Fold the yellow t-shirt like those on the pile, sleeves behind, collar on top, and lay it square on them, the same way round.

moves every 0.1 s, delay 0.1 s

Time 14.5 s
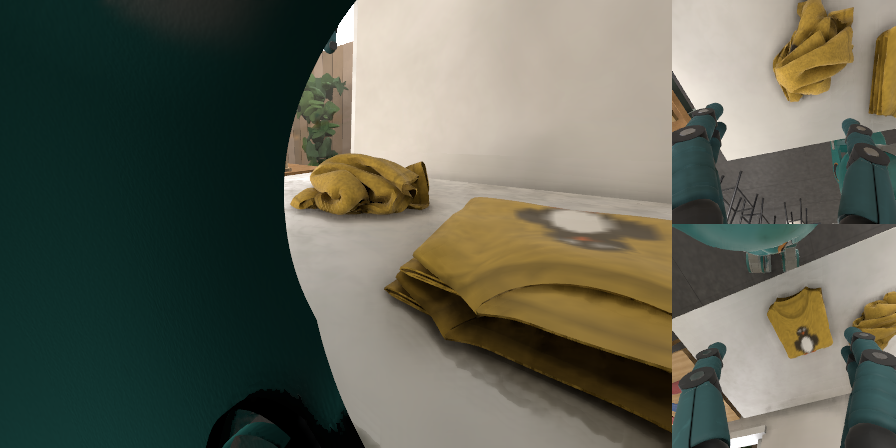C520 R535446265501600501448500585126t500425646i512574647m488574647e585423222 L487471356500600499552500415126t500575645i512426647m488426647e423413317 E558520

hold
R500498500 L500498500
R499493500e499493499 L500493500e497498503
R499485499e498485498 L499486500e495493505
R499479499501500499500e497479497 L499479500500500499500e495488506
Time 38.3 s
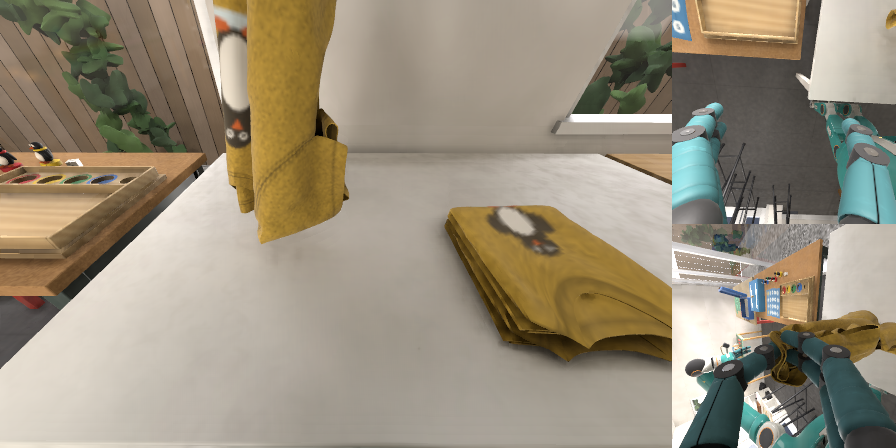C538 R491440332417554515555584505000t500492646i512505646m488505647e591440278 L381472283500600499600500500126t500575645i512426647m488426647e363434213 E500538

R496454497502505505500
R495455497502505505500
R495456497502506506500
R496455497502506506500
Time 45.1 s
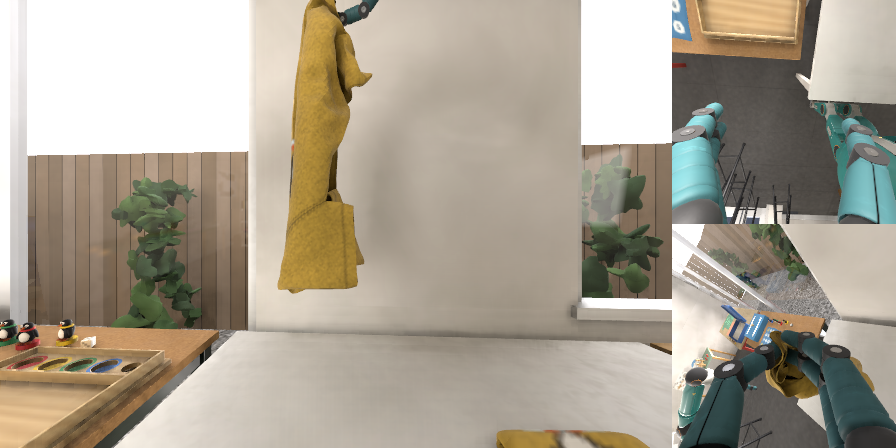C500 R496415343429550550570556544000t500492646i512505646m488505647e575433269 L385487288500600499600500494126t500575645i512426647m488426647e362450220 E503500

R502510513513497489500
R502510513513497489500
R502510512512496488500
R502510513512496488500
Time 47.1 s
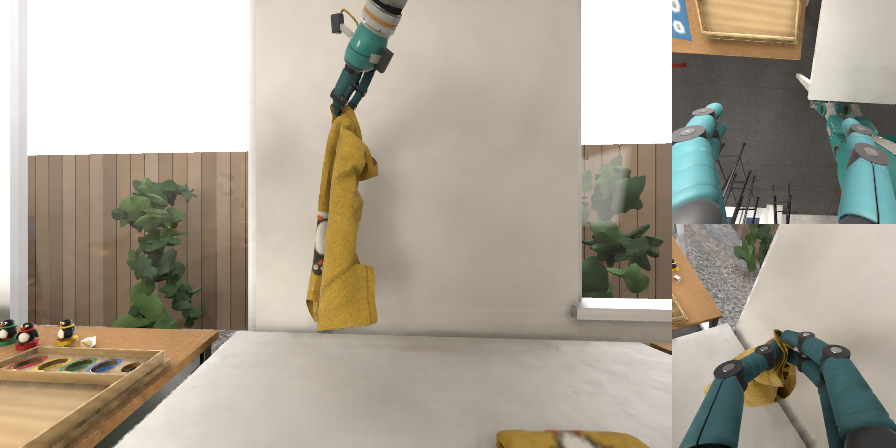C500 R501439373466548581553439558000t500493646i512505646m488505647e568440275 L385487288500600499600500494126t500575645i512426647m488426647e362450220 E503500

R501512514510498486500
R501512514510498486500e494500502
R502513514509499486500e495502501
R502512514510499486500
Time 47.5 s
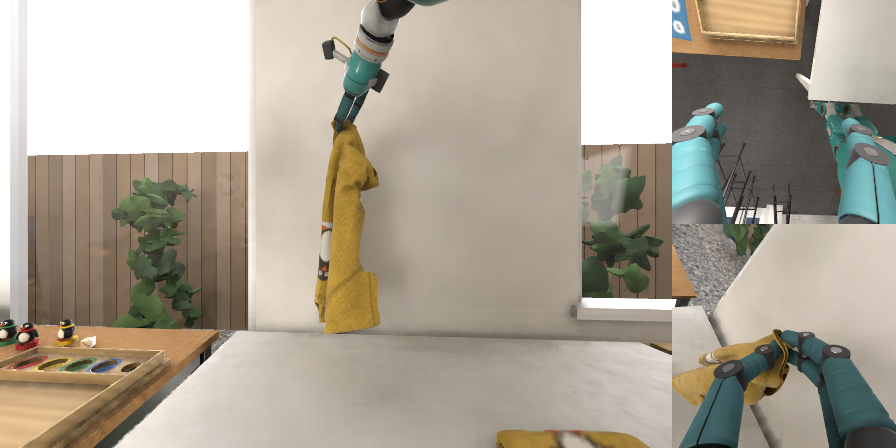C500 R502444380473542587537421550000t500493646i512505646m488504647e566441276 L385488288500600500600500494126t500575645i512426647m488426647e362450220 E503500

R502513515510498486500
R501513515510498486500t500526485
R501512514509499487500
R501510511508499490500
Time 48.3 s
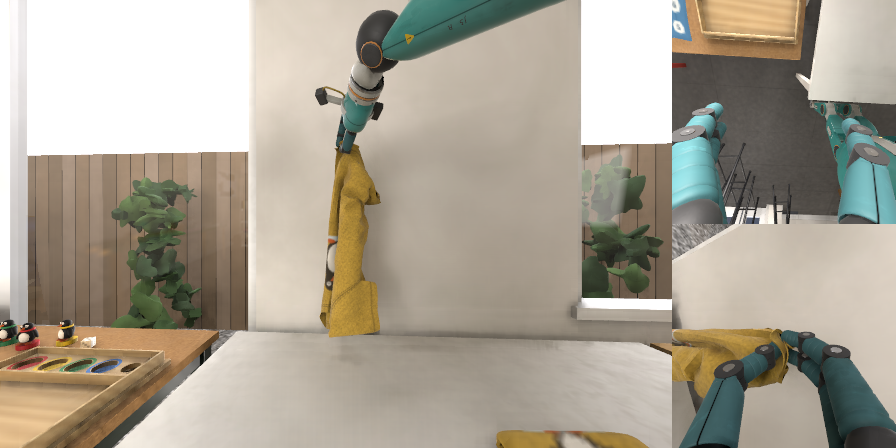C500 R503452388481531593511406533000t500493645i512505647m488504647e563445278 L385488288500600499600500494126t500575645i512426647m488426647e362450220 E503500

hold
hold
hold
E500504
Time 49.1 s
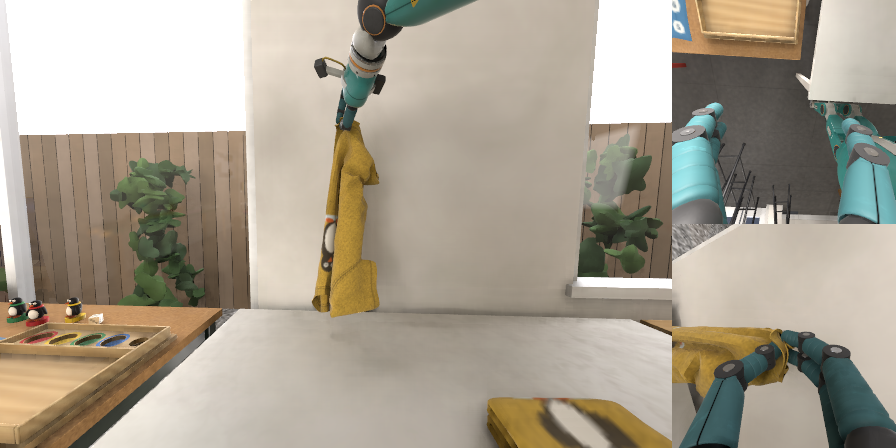C508 R503448388480531593511407534000t500493645i512505647m488504647e563442277 L385484288500600499600500494126t500575645i512426647m488426647e362447219 E503508

hold
hold
hold
hold
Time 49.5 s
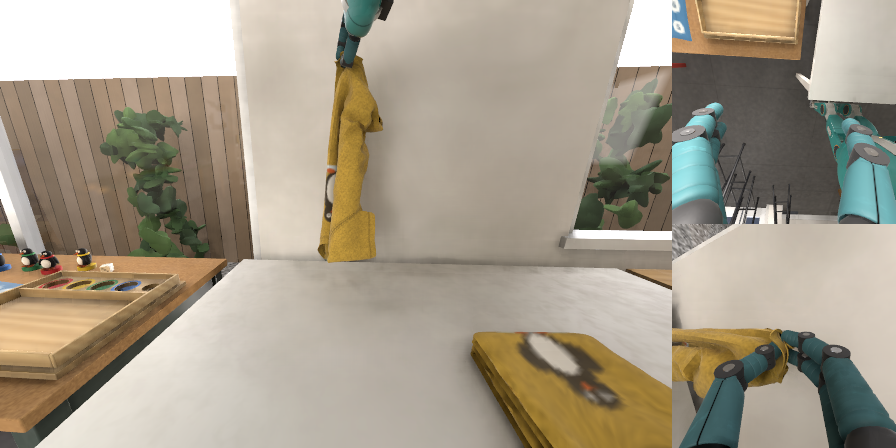C515 R502446388480531593511407534000t500493645i512505647m488504647e563439277 L385482287500600499600500494126t500575645i512426647m488426647e362444219 E503515

hold
hold
hold
hold
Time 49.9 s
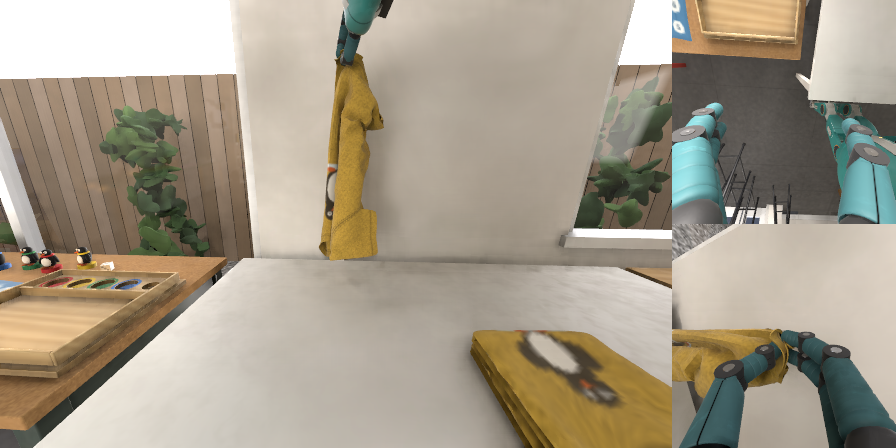C515 R502446388480531593511407534000t500493645i512505647m488504647e563439277 L385482287500600499600500494126t500575645i512426647m488426647e362444219 E503515

hold
hold
hold
hold
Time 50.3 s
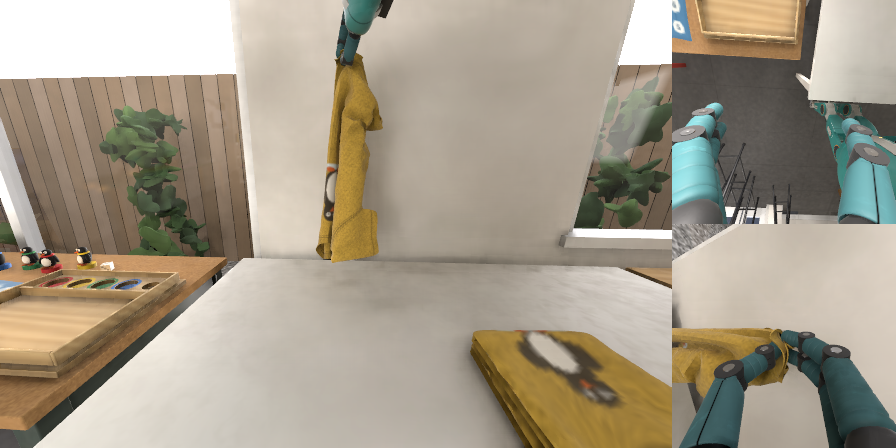C515 R502446388480531593511407534000t500493645i512505647m488504647e563439277 L385482287500600499600500494126t500575645i512426647m488426647e362444219 E503515

hold
hold
hold
hold
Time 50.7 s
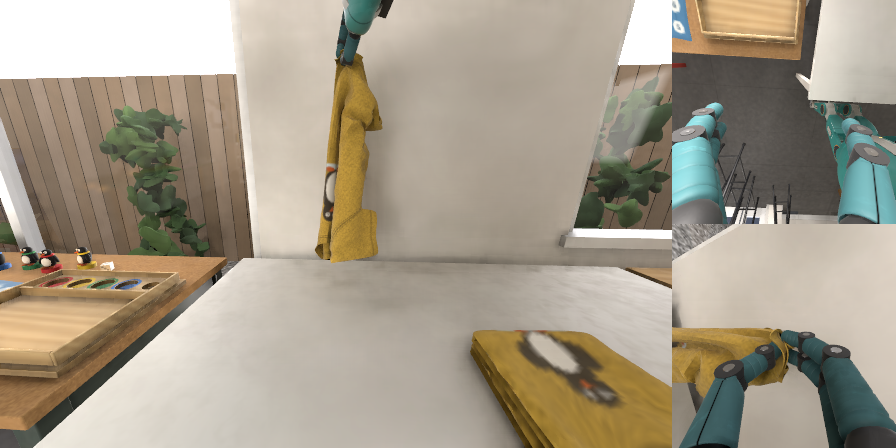C515 R502446388480531593511407534000t500493645i512505647m488504647e563439277 L385482287500600499600500494126t500575645i512426647m488426647e362444219 E503515

hold
hold
hold
hold
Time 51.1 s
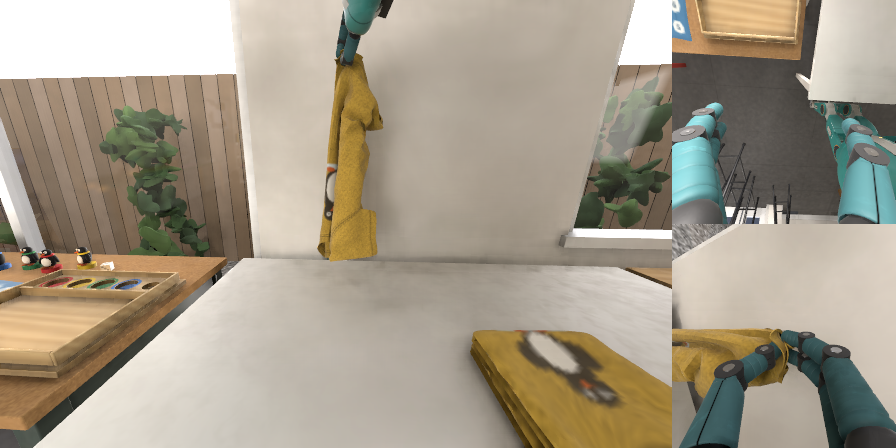C515 R502446388480531593511407534000t500493645i512505647m488505647e563439277 L385482287500600499600500494126t500575645i512426647m488426647e362444219 E503515

hold
hold
R502502500500496499500
R504504499499492499500
R507507497497489499500
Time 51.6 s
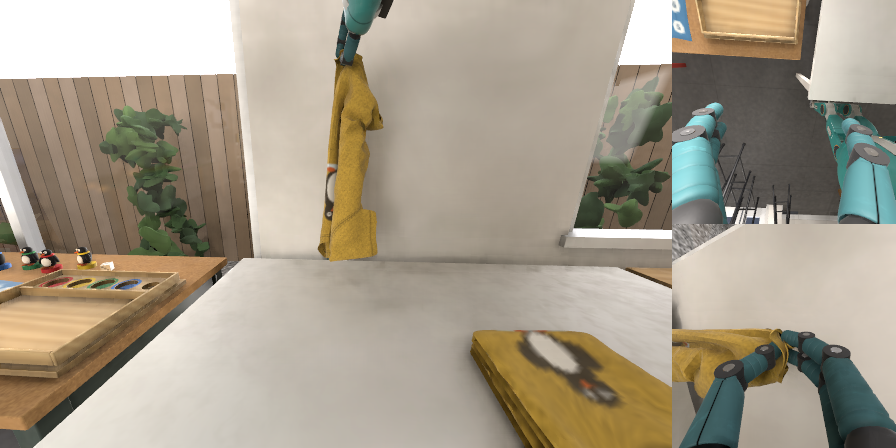C515 R503446387477532592509407534000t500493645i512505647m488504647e565440277 L385482287500600499600499494126t500575645i512426647m488426647e362444219 E503515

R508508496496486498500
R507511495496484498500
R505512495496484498500
R503512495496484498500
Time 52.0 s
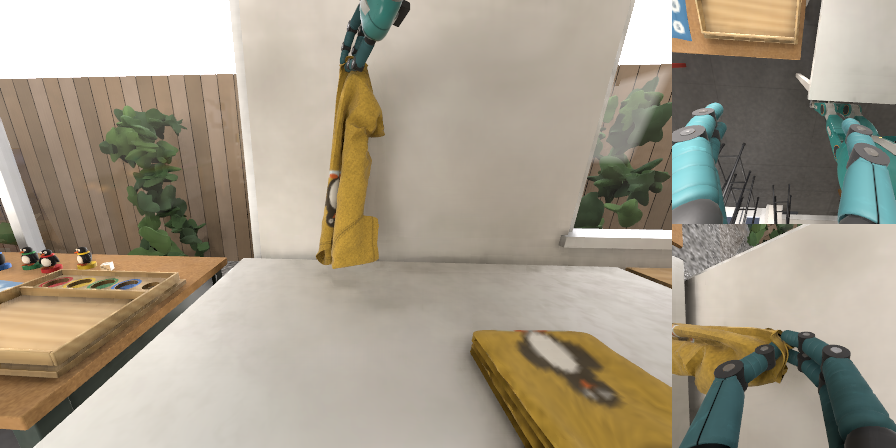C515 R505451385460537584499409541000t500493646i512505647m488505647e573444277 L385482287500600500600499494126t500575645i512426647m488426647e362444219 E503515

R501513494496484498500
R499518491495487498500
R496522488494491498500
R493523486495495498500
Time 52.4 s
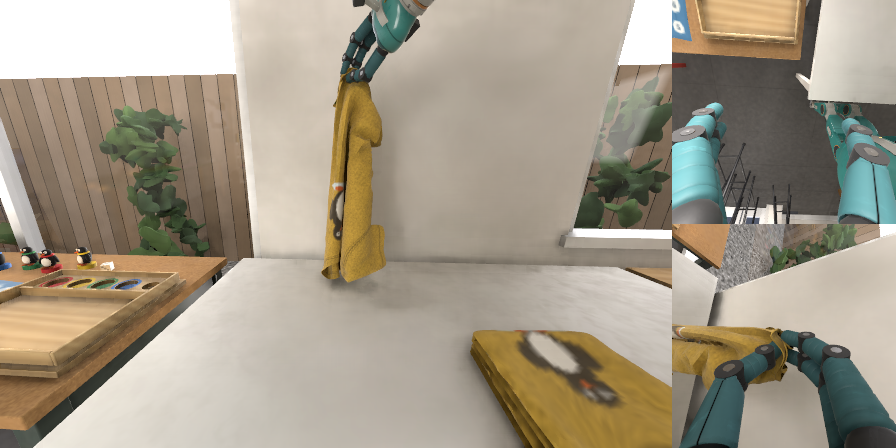C515 R505458382445544571488412546000t500493646i512505647m488504647e576450279 L385482287500600499600499494126t500575645i512426647m488426647e362444219 E503515

R491523484495496498500
R491522482495497498500
R491523482495497498500
R491522482496497498500
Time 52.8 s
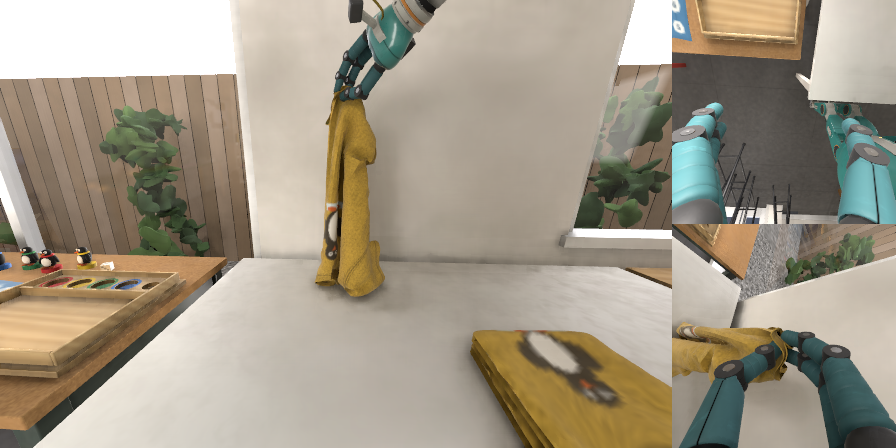C515 R501468375443551564483416551000t500493646i512505647m488504647e579453278 L385482287500600499600500494126t500575645i512426647m488426647e362444219 E503515

R490521482496498499500
R490521481496498499500
R490522481495497498500
R491522481495497498500
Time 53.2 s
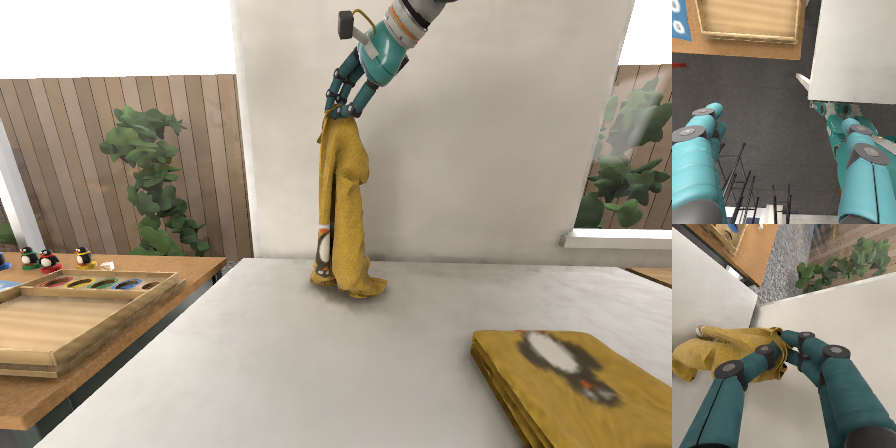C515 R497477367442556559479419555000t500493646i512505647m488504647e582454278 L385482287500600499600499494126t500575645i512426647m488426647e362444219 E503515

R491522482495497499500e503500499
R491522482495499500500e502500499
R490521482494501500500
R490522481492502501500
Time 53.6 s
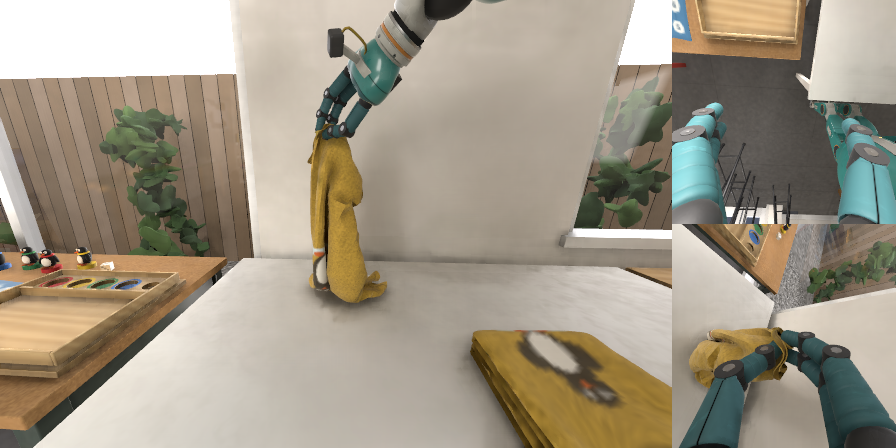C515 R493487359441561554477424561000t500493646i512505647m488504647e583454277 L385482287500600500600499494126t500575645i512426647m488426647e362444219 E503515

R490523481491503502500
R490522482491503502500
R490521482492503502500
R490522482492503501500
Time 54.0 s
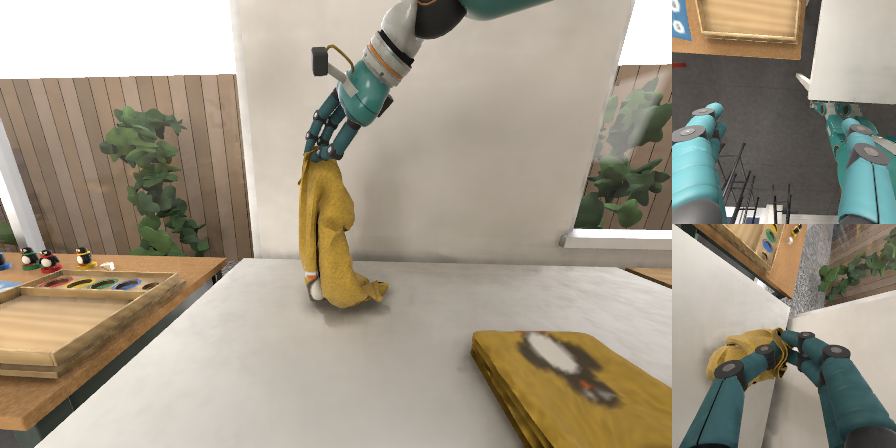C515 R489496352441565549481431570000t500493646i512505647m488504647e583456277 L385482287500600499600500494126t500575645i512426647m488426647e362444219 E503515

R490522482491503501500
R490522482491503502500
R490522481492503502500
R490522481492503502500
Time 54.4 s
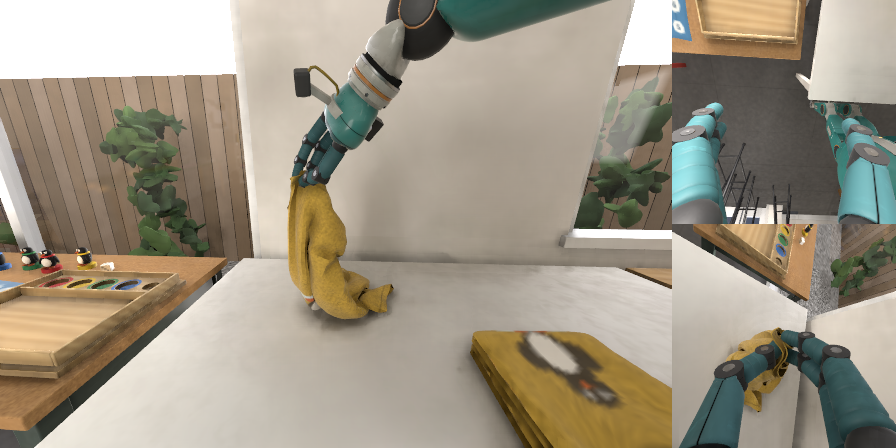C515 R484507343442570542487441580000t500493646i512505647m488504647e581458279 L385482287500600499600500494126t500575645i512426647m488426647e362444219 E503515

R490521482491503502500
R490522482491504502500
R490521482492504501500
R492517485494502501500
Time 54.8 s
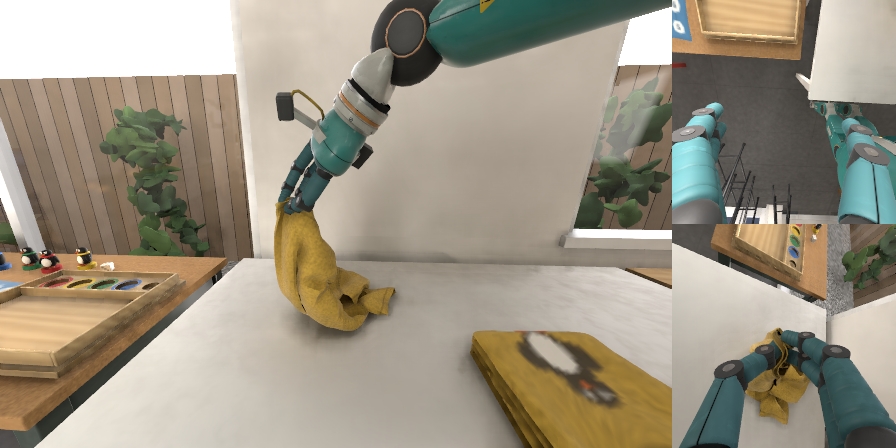C515 R480516335442573536493451587000t500493646i512505647m488504647e579462280 L385482287500600499600500494126t500575645i512426647m488426647e362444219 E503515

R495511490495501501500
R497506494e498499501
hold
R500500500
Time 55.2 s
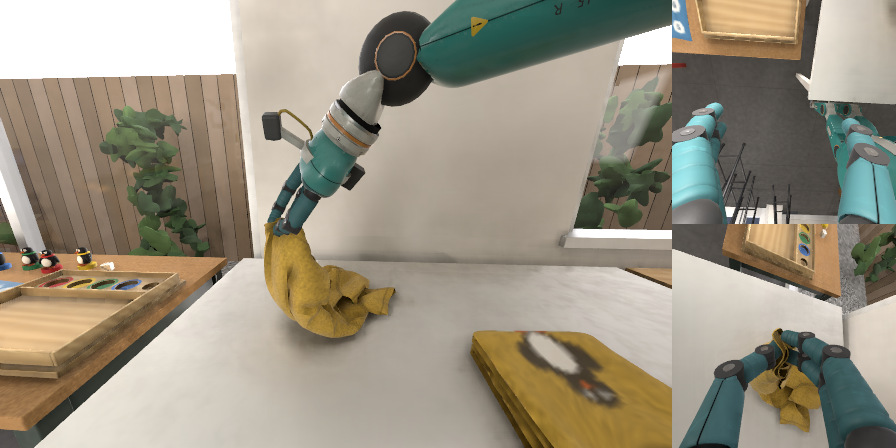C515 R478520331442574533495456590000t500493646i512505647m488504647e578462280 L385482287500600499600500494126t500575645i512426647m488426647e362444219 E503515

hold
hold
R500500500500501500500
hold
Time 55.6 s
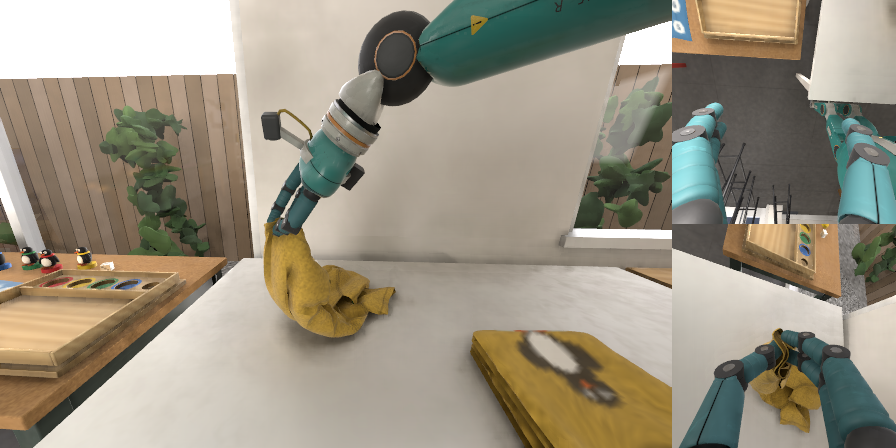C515 R478520331442574533495456590000t500493646i512505647m488504647e578462280 L385482287500600499600500494126t500575645i512426647m488426647e362444219 E503515

hold
hold
R500505496499500500500
R499511492497501500500
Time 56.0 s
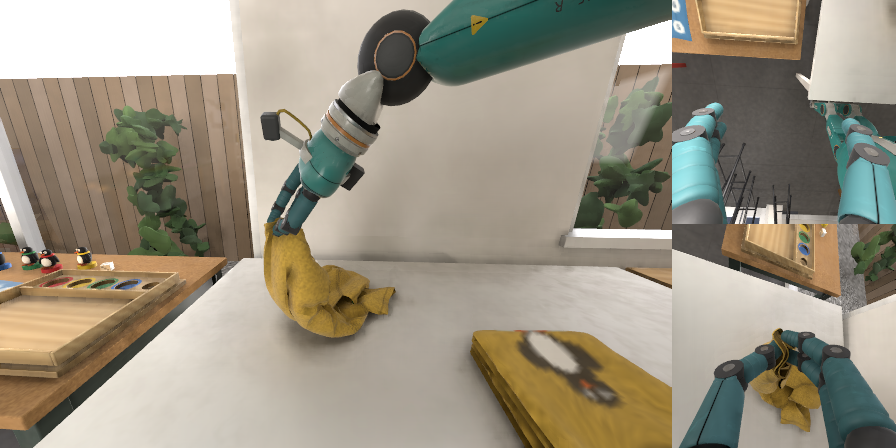C515 R478521330442575533496457590000t500493646i512505647m488504647e578462280 L385482287500600499600500494126t500575645i512426647m488426647e362444219 E503515

R499519487494502500500
R498523483493502500500
R498525480493502500500
R499524480493502500500
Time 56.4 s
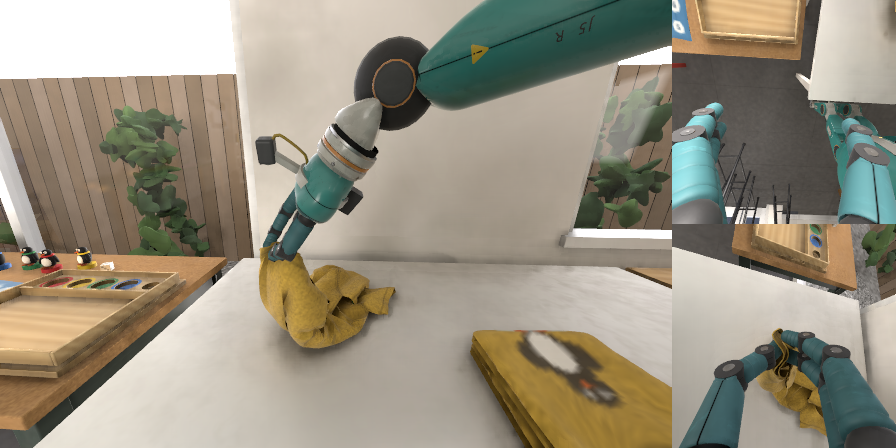C515 R477531323443577528499465594000t500493646i512505647m488504647e578466281 L385482287500600499600499494126t500575645i512426647m488426647e362444219 E503515

R499523480492502499500
R499523479492503499500
R499523478493503500500
R499522477493502500500
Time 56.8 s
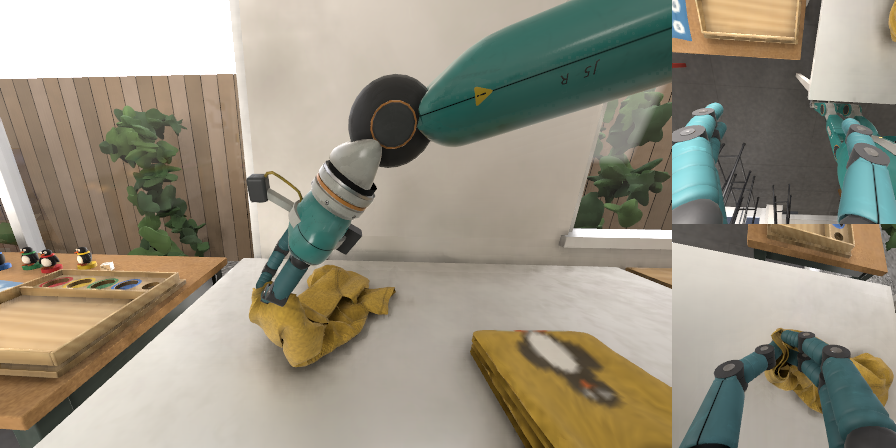C515 R477541314445580521502476597000t500493646i512505647m488504647e578471281 L385482287500600499600500494126t500575645i512426647m488426647e362444219 E503515

R499521476492502500500
R498520476492503499500
R499520476492503499500
R499519475492502500500e498509500
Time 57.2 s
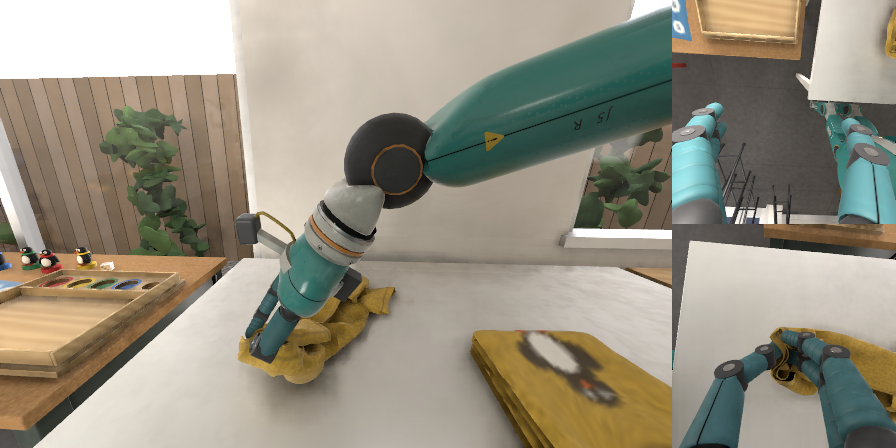C515 R476550303446583514506487599000t500493646i512505647m488504647e577476281 L385482287500600499600500494126t500575645i512426647m488426647e362444219 E503515

R499518474491502499500
R499517474490502499500
R499517473490502499500
R500516473491502499500
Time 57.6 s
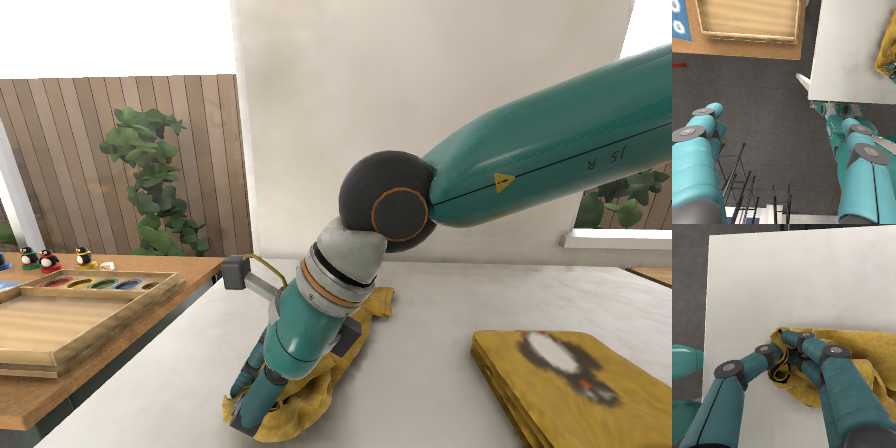C515 R476557292447585504509501600000t500493646i512505647m488505647e576481281 L385482287500600499600500494126t500575645i512426647m488426647e362444219 E503515

R500515472491502498500
R500514472491503498500
R499513472491503499500
R499512473491502499500
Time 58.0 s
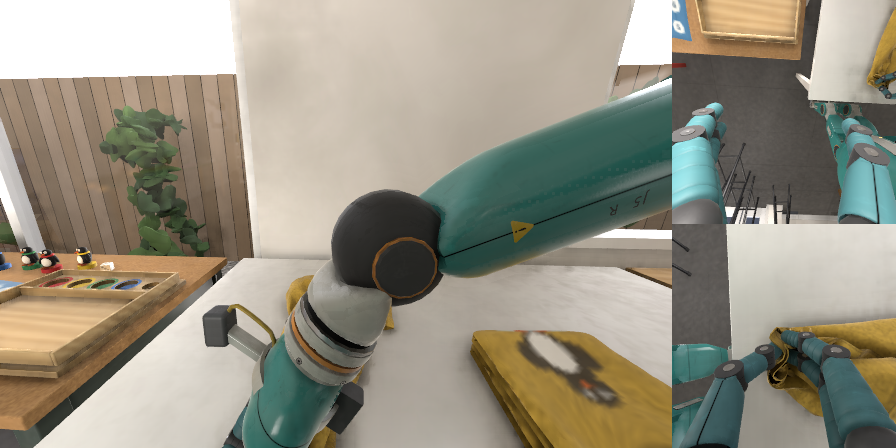C515 R476564280449586495513514598000t500493646i512505646m488505647e575486281 L385482287500600499600500494126t500575645i512426647m488426647e362444219 E503515

R500510476492501499500
R500506484495501499500
R500503491
R500502497499500500500
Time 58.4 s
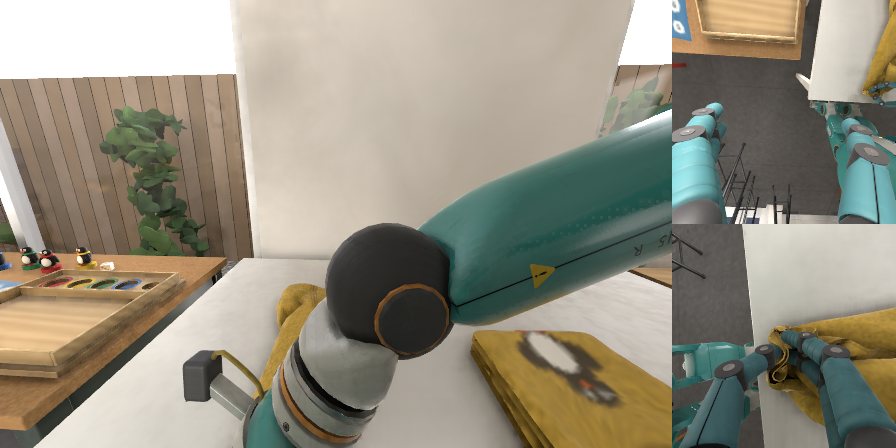C515 R475566272450586489515521597000t500493646i512505646m488505647e575489280 L385482287500600499600500494126t500575645i512426647m488426647e362444219 E503515

hold
hold
hold
E500502
E500519
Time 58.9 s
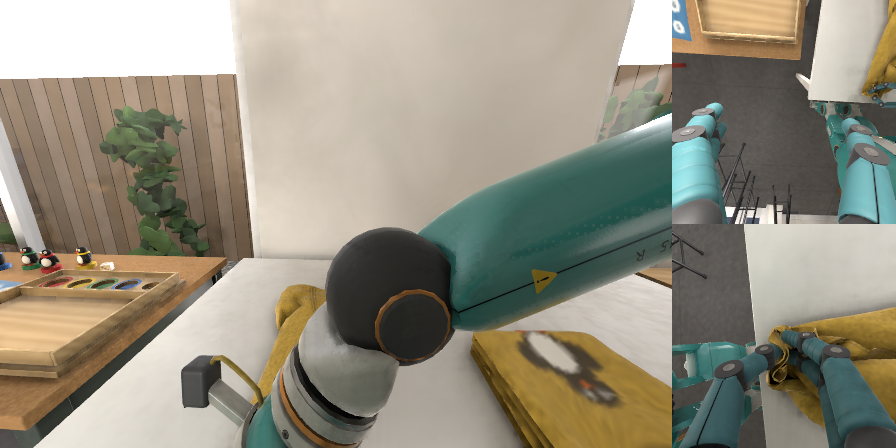C515 R475567272449585488514522596000t500493646i512505646m488505647e575490280 L385482287500600499600500494126t500575645i512426647m488426647e362444219 E503515

E500548
E500578
E500593
E500586
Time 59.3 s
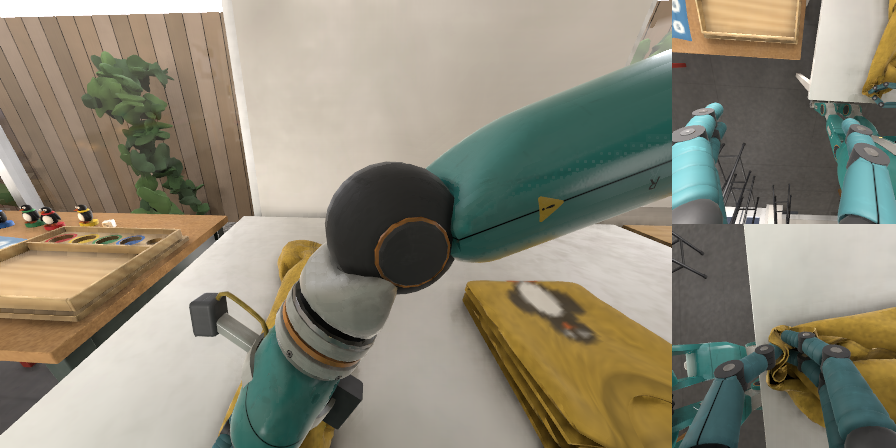C530 R475561273449585488514522597000t500493646i512505646m488505647e575483281 L385475288500600499600500494126t500575645i512426647m488426647e362438220 E503530

E500559
hold
hold
hold
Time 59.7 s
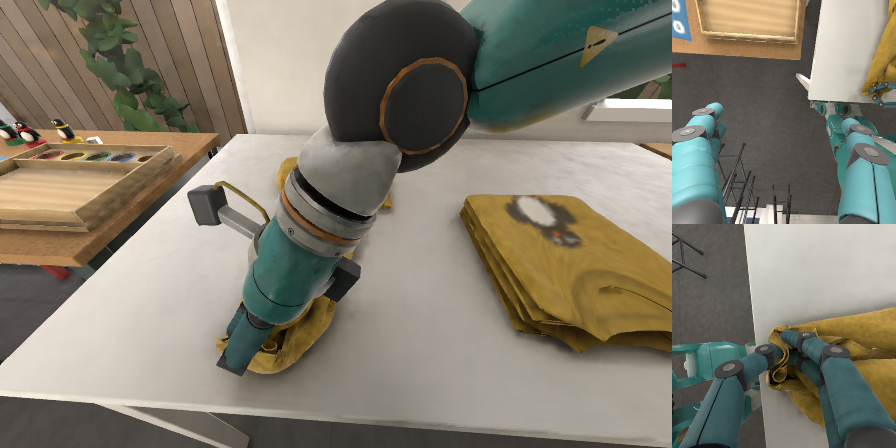C542 R475556275450585488514522597000t500493646i512505646m488505647e575479283 L385471289500600499600500494126t500575645i512426647m488426647e362433221 E503542

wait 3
Ri500481490
Rt500517490i500489493m500489493
Rt500497497i500507498m500507498
Rt500481500i500519500m500519500
Rt500477501i500522501m500522501
